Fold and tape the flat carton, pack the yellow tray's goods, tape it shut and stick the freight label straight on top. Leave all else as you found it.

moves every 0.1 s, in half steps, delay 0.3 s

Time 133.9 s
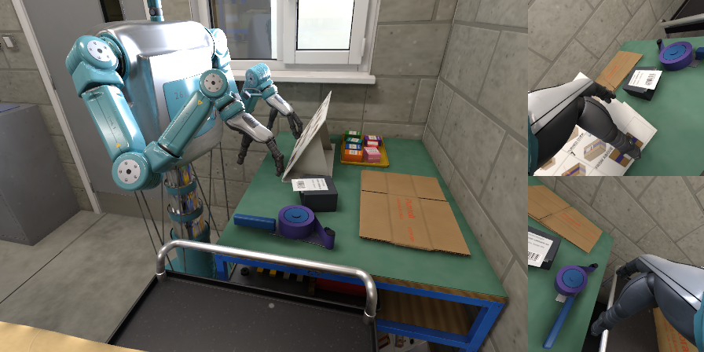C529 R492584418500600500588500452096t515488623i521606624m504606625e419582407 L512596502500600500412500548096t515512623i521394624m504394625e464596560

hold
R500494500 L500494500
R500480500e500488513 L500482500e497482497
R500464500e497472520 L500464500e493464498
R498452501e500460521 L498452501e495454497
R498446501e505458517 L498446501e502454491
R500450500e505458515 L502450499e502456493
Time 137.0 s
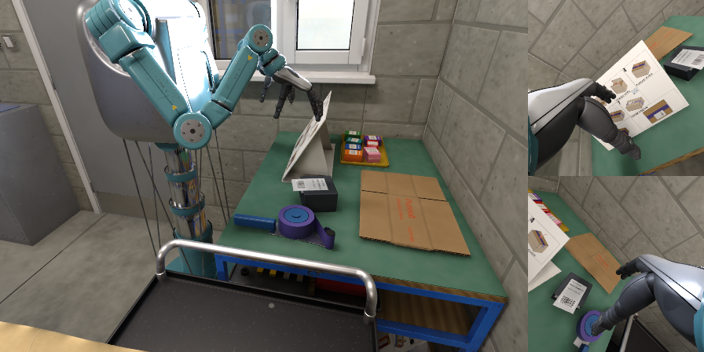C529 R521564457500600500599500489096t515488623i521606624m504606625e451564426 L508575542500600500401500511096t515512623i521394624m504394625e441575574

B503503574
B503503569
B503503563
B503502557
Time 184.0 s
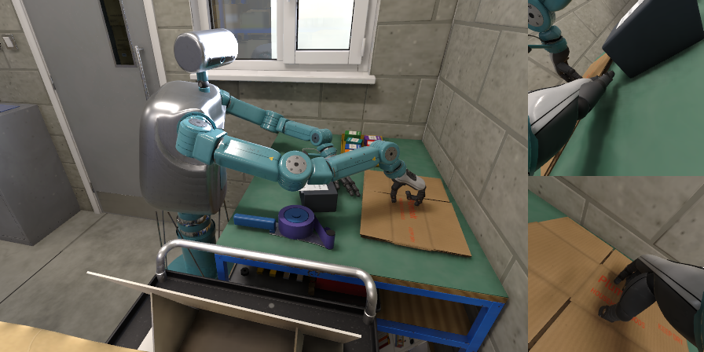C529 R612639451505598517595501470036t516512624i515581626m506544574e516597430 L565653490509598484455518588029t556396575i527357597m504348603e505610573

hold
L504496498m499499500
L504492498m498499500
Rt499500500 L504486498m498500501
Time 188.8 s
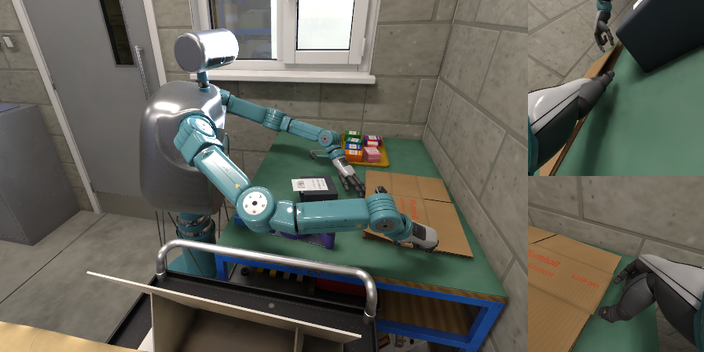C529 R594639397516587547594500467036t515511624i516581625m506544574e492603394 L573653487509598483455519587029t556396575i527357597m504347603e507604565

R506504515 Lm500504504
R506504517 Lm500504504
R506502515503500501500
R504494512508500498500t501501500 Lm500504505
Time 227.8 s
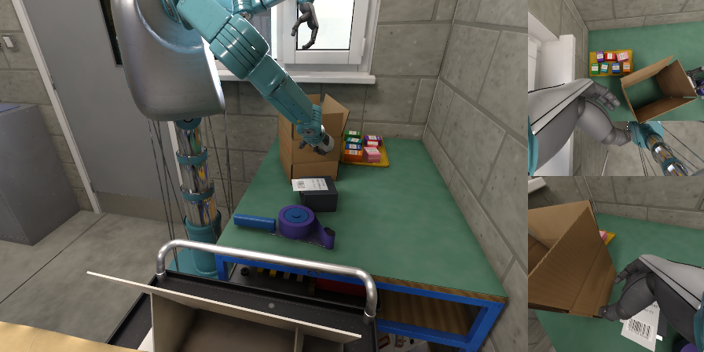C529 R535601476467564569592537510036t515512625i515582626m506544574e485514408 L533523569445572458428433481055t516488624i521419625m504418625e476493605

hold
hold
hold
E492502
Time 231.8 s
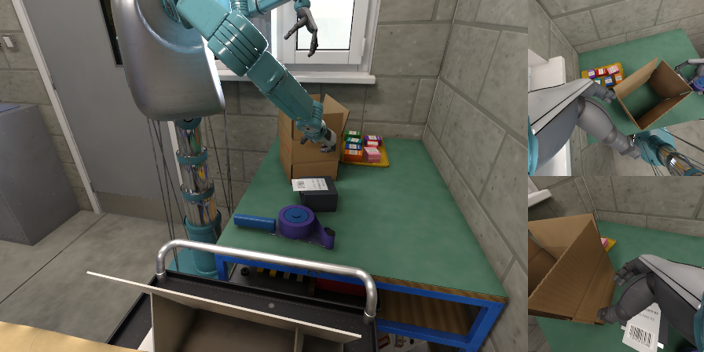C529 R538597477471564571594532509056t515510625i521582625m504580625e484512407 L532529566450579465415448504096t515512623i522395625m504394625e472498613

R511482504503504493500t500503500 L494522489492528477500
R511480504503504493500i500498500 L494524489492528477500
R511480506505502493500t500509498i500494499m500496499 L494524489490528477500
R511482504505502493500t500501500i500499500m500499500 L492524489490528477500
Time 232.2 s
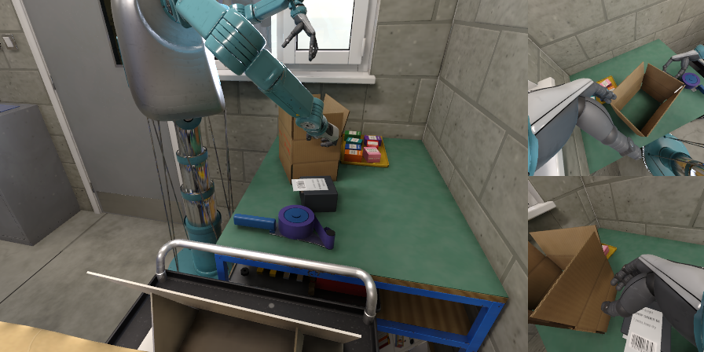C529 R540593478476563573596527509035t515522625i521572625m504571625e483512406 L531534564457585469410464525096t516512623i521396625m504394625e468505617

R511482504503502493500t500501500 L492522491492528477500
R511480504503502493500 L492524489492530477500
R511480506503502493500t500499500 L492524489490530477500
R509482505503502493500 L492524491490528477500
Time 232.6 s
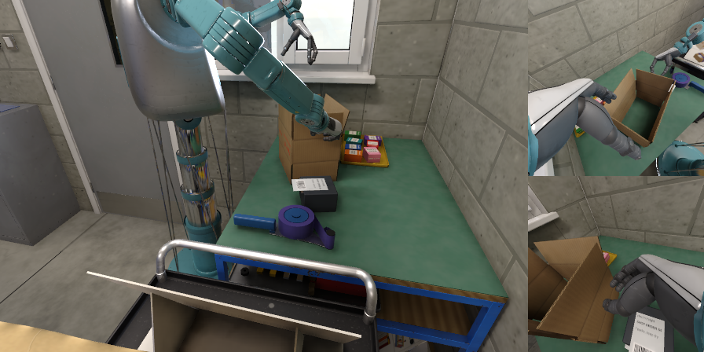C529 R542589479480562576597522508026t515526624i521567625m504568625e482511406 L530539562466590472413481546096t516512623i521396625m504394625e465512620

R511482504505502493500e487510496 L492524491490528477500
R511482504505502493500e485512496 L492524489492528477500
R509482505503502493500e489508498 L492524489492528477500
R511480504503502491500e491504497 L494524491492528477500
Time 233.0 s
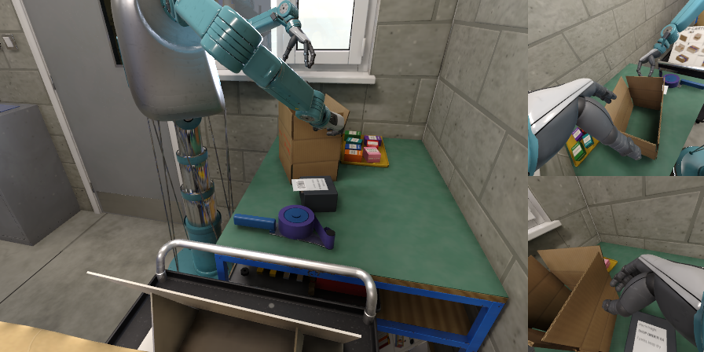C529 R545584480484562577598517506029t515524624i521569625m504569625e482510405 L529544559476593472423499564096t516512623i521396625m504394625e461518621

R511482504505502493500 L492526491490528477500
R511482504505502493500 L492524491490528477500
R511482504503502493500 L492524489492528477500
R511482506503504493500 L494524489492528477500
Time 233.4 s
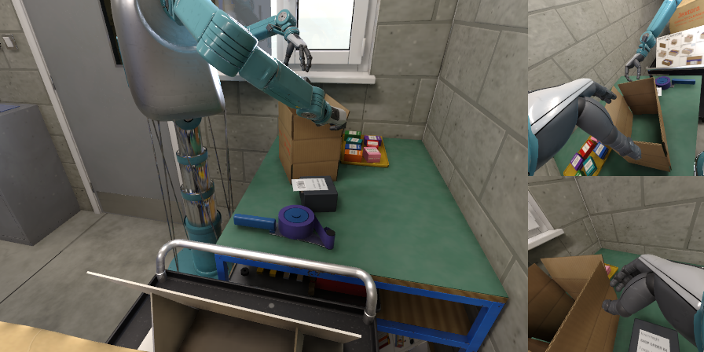C529 R547580481489561579599511505029t515524624i521569625m504569625e479512405 L527550557486595471439515578096t516512623i521396625m504394625e458524620

R511480506503502493500 L494524491492528477500
R509482505505502493500 L493526493492528477500
R509482505503502493500 L492526491492528479500
R509484503503502493500 L494522491493524481500
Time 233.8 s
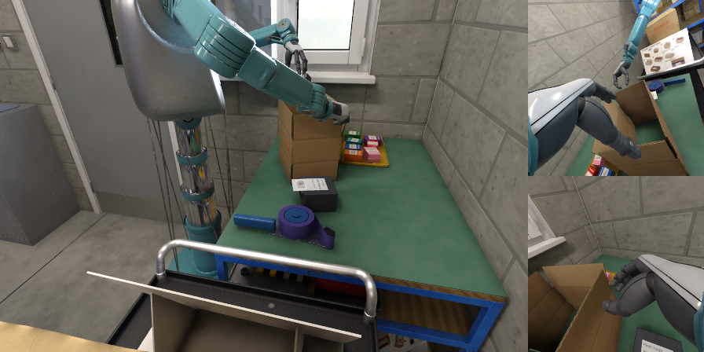C529 R550576482493559581600506504029t515524624i521569625m504569625e478513404 L526555555496594466460529587096t516512623i521396625m504394625e457529618

R509488503 L497514494494518487500
R504494501502502498500 L497510496496512490500
R502496502
hold
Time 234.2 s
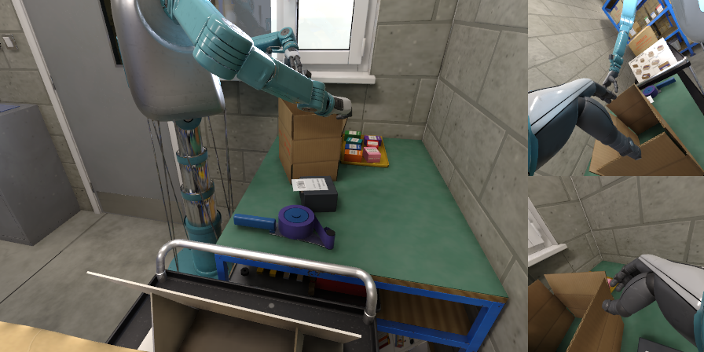C529 R552572483497557582600501502029t515524624i521569625m504569625e477514404 L525560553503592461483539591096t516512623i521396625m504394625e456533615

hold
hold
hold
hold
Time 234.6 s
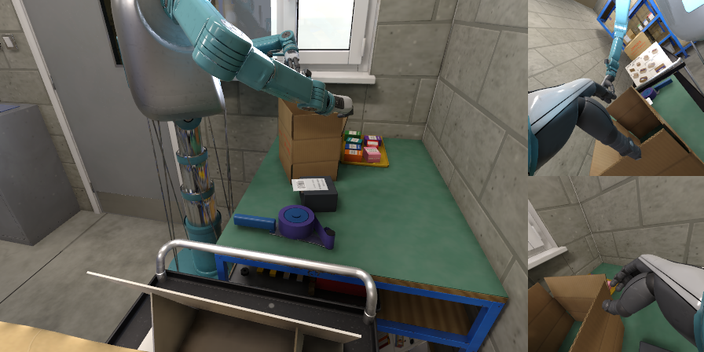C529 R552572483499557582600500502029t515524624i521569625m504569625e477514404 L525561552505591459490541591096t516512623i521396625m504394625e456534614

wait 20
R501508504500498500500 L499512496
R500518512 L499524492500498500500
R500530522500498500500 L497542482
R499536531500496500500 L498550474500496500500
R497530541500494498500 L500544464502496500500
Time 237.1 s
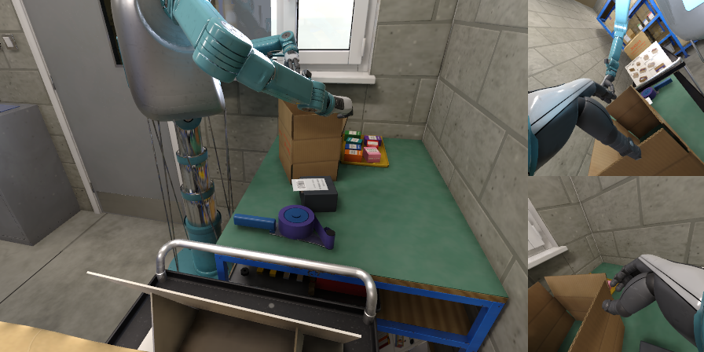C529 R552573484498557582600500502029t515524624i521569625m504569625e477515404 L525562552505591459489541591096t516512623i521396625m504394625e456534614

R494520550500494498500 L505530455504498501500
R493516554499494496500 L506522450508500501500
R493518554499492496500i500501500 L507520448514500502500e522490472
R491522552497496494500 L507526448518500501500t500497501e523486470
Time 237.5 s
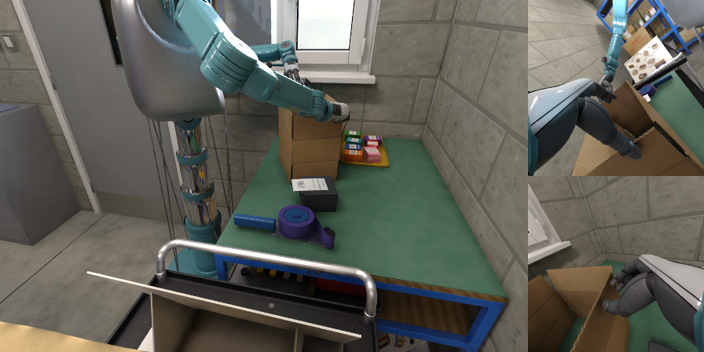C529 R552579491496557582600499506029t515524624i521569625m504569625e479521408 L525571546506592460487540591096t516513623i521396625m504394625e455538610

R490526550496500490500 L508534450519500503500t500495502
R491532544497502484500t500499501 L507540454519500503500t499494502
R492540538501500482500 L505546459521500503500t499493502e522486460
R494544527501496482500 L504550463521500503500t499493502e524482461
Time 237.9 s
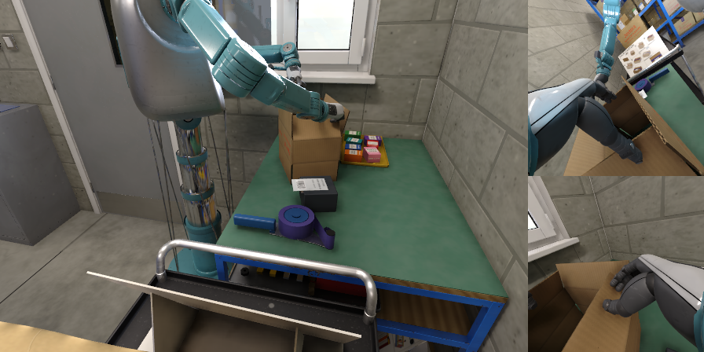C529 R550583502495558581599496509029t515525624i521569625m504569625e484524413 L526576536504596471487529595096t516517621i521396625m504394625e459536603

R496548513501494484500t502498501e417608561 L505554469519500503500t499493502e523480458
R498544500500494488500e425590563 L504556473519500503500e521480454
R497536492499494492500t500498500e448558551 L505554479518500501500e516482451
R499522494t498497500e476528528 L504542485514500502500e511486458
